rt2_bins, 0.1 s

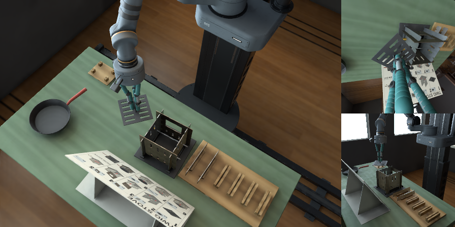R 542 -78 959, 17 20 -96, -78 63 0, 9. Base. Camera 970 341 1960, -42 -26 -87, -57 82 3

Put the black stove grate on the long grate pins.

0 128 139 129 128 128 143 254 128 128 128
